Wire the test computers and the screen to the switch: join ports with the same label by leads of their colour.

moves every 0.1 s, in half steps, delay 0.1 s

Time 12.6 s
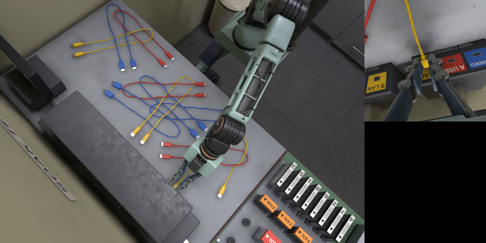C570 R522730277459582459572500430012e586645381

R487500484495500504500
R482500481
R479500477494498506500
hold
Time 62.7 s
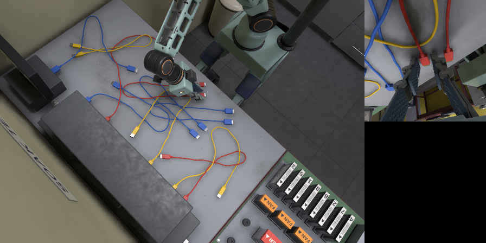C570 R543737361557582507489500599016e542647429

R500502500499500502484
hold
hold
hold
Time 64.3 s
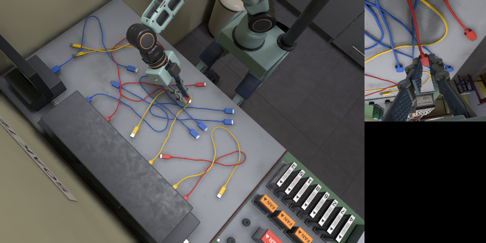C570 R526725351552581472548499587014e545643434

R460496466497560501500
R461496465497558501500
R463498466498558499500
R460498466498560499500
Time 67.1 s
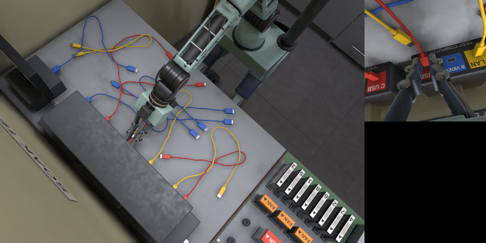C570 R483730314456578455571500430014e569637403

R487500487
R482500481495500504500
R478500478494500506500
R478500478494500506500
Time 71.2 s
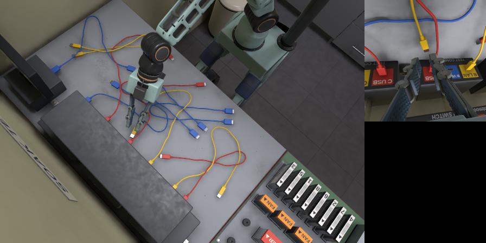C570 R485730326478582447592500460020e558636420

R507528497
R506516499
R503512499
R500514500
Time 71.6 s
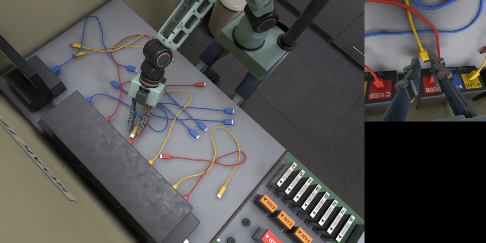C570 R486734326477582447592500460020e557637419

R500518500
R500518500
R500512500
hold
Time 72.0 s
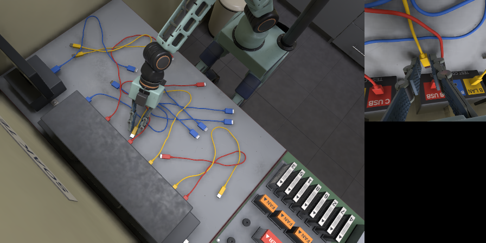C570 R486737326477582447592500460020e556638419

hold
R500504500500500500480
hold
hold
hold
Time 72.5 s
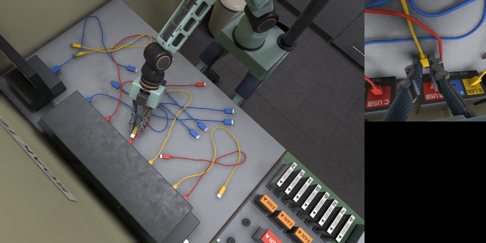C570 R486737326477582447592500460013e555638419

hold
hold
hold
hold
R502500508
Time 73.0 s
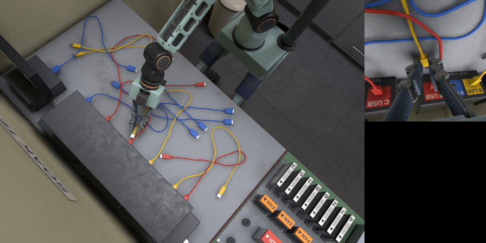C570 R486737326477582447592500460012e555638419

R505498518
R513490531
R518478538
R520462542500502500500
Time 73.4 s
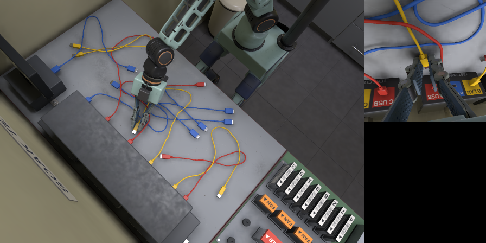C570 R488736331477582447592500460012e557636421

R516450542500504500500
R499438533500508500500
R480428523500516500500
R457422510498522499500
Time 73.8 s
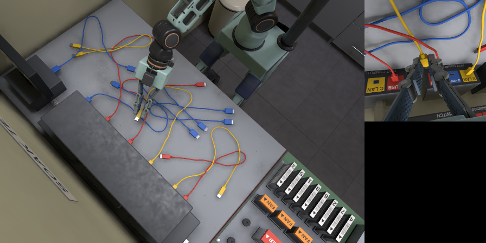C570 R489724339474581448589500455012e567630427

R440420501497528501500
R431420495498530503500
R431424492498528503500
R439440491498524503500
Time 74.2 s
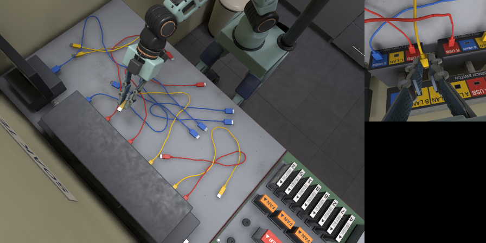C570 R476707339463580453578500438012e570630424

R448460487498518503500
R468482486
R482496491
hold
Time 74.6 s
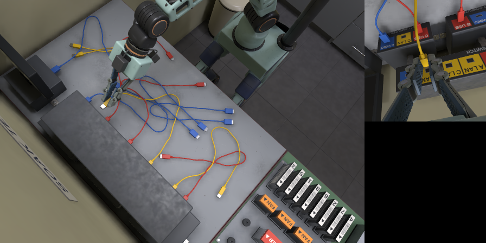C570 R467700336458580457572500430012e566632420

R499500497
hold
R500500500500502500500
hold
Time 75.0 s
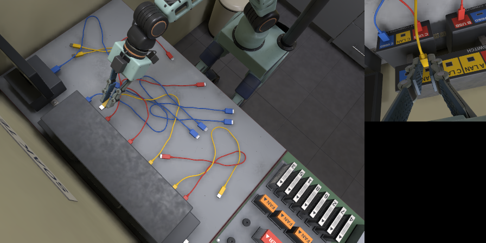C570 R466700336457579457571500430012e566632419

hold
R496500495501498498500
R489500491
R488502489
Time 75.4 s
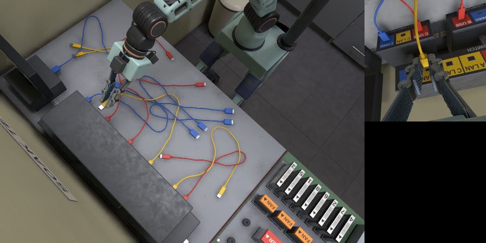C570 R466699335458580457571500430012e565633419

R491502489
R491498489
R491500489
R486500486497500501500
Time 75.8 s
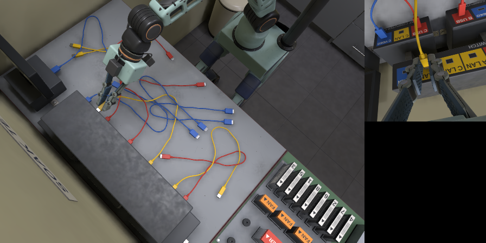C570 R464700333458580457571500430012e562635417

R480500479496500502500
R478502478495500504500
R475502476494500506500
R480500479
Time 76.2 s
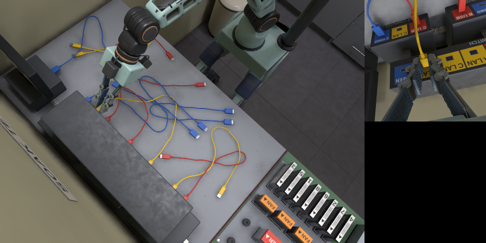C570 R462700331458580457571499430012e560636415

hold
R486500486497500505500
R491500492498500503500
R494500494499500502500
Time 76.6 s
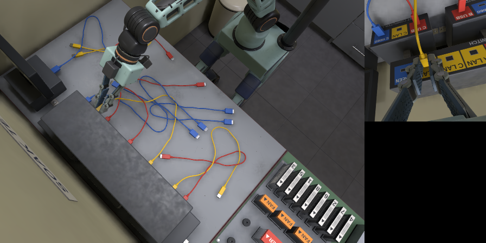C570 R462700331458580457571499430012e560637415

R497500498500500500500
R498500499
hold
hold
R498500499500500500511
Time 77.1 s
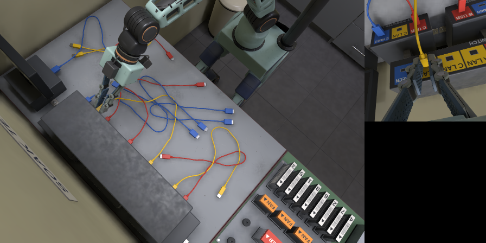C570 R462700331458580457571499430012e560636415

hold
hold
hold
R502496501
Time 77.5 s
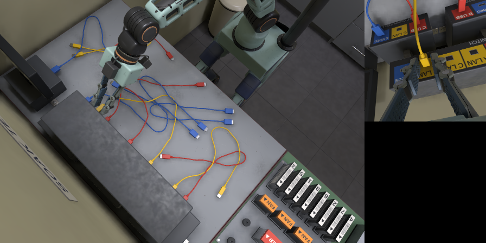C570 R462700331458580457571499430024e560636415

R506490506
R516478513500498500500
R524462521500492500500
R539460521500482500506
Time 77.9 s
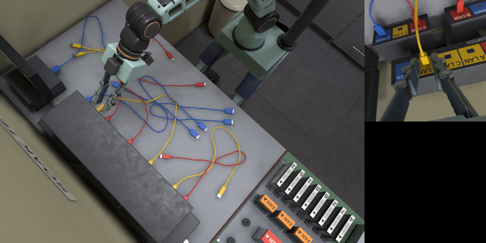C570 R464696333459580456572500431024e562635417

R552474516501470498500
R564498504501458498500
R575520492501450498500
R582534485503444499500
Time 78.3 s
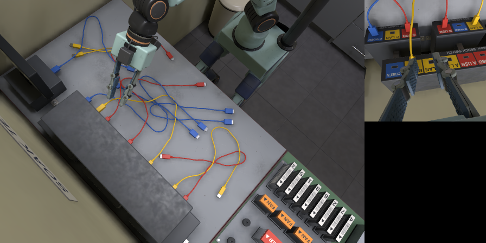C570 R476693336471580448587500451030e566631424

R583536483503442499500
R582536485500442500500
R582536485500442500500
R582538485503442499500
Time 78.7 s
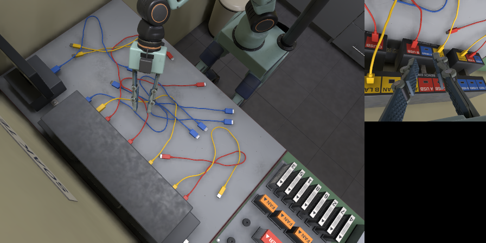C570 R494700332495581441600500492030e566631428

R582538485503444499500
R582538485501444498500
R584536486501442498500
R582536485502442501500
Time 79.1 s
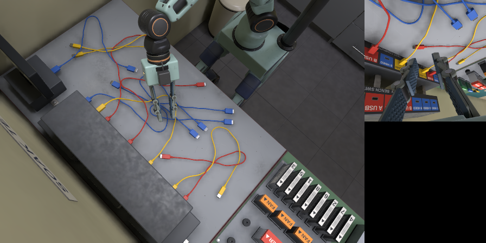C570 R512708329520581445594500534030e561633428

R582536485502444501500
R577538486502450501500
R565540486500458500500
R550536486501470498500
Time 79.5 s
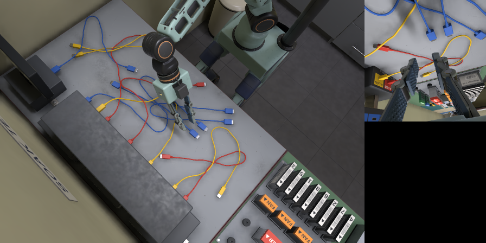C570 R530716326539582458573500568030e555637424

R531528487501486498500
R516516491500496500500
R506506499
hold
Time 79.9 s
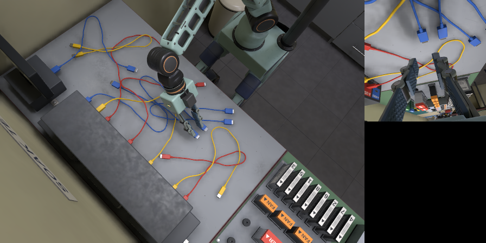C570 R536722323543582462566500575030e552640420

hold
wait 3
R498500499
hold
hold
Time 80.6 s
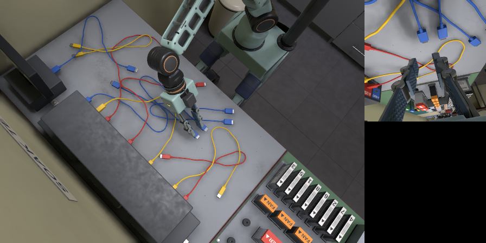C570 R535721323543582462566500575030e552640420

hold
R501514503
R503530507
R503546507
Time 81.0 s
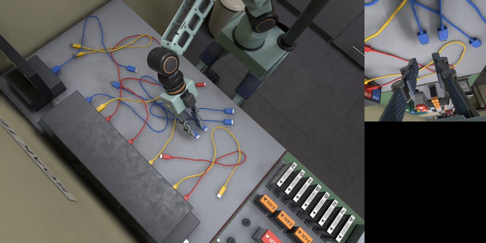C570 R536724324543582462566500575030e552640420

R502554504
R501550503
R501540503
R500528500
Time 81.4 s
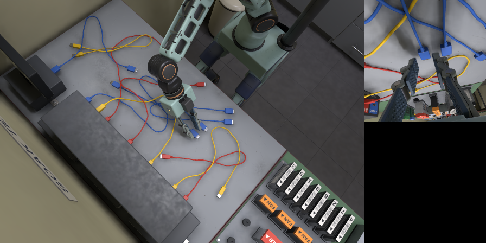C570 R536734325543582462566500575030e549642420

R500518500
hold
hold
R500504500502500501470
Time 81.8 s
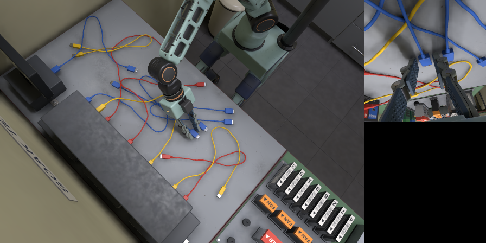C570 R536737325543582462566500575029e547643420

hold
hold
hold
hold
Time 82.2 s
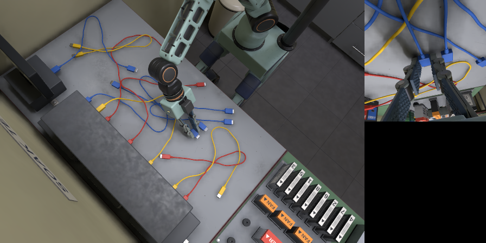C570 R536737325543582463566499575019e548643419

hold
hold
hold
R493494503500502500500
R488482507500506500500
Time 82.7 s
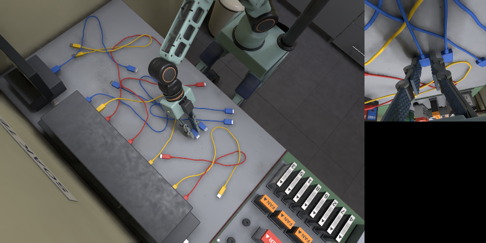C570 R536737325543582463566499575018e548643419

R481464514500512500500
R475452519500516500500
R468456515500526500500
R466466504498534499500
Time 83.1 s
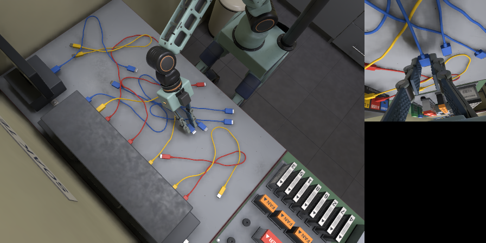C570 R531729328539582458573500568018e551640423

R465480491497544498500
R461490483497552498500
R461494479497554498500
R462496477497554501500
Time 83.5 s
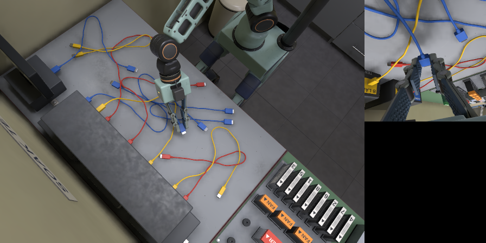C570 R523725326523581446592499539018e558635426

R462496477497556501500
R461496479497556501500
R461496479497556501500
R464496478496554502500
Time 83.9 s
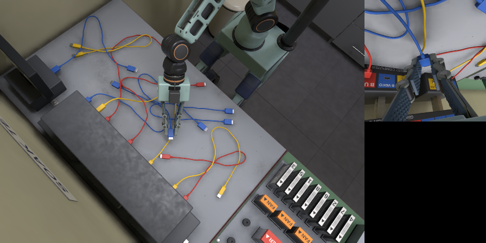C570 R515725321499580439600499498018e565631425

R464496478496554502500
R461498479497556501500
R461498479497556501500
R462498477496554502500e537502448
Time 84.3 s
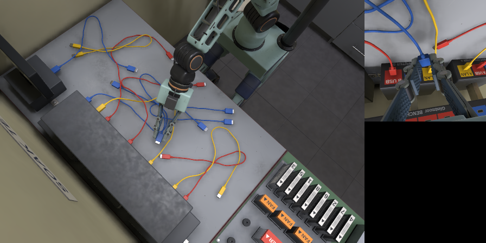C570 R505724316471578445588499453018e575630416

R463506476498546503500e528510440
R462520475498536503500
R466528472499522502500
R472528474499512502500
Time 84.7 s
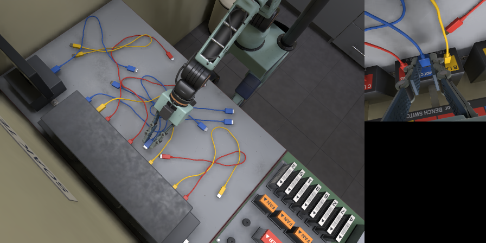C570 R498727311457577453574500432018e578632406

R481520482
R489510488
hold
R498502499
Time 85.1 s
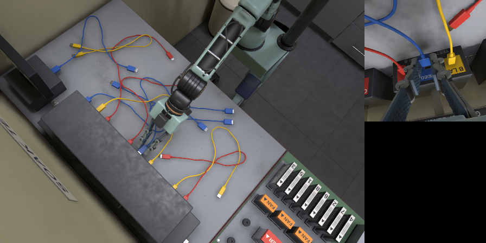C570 R494730307455576454571500430018e577635399

hold
hold
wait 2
R496500495
R491498492501500498500
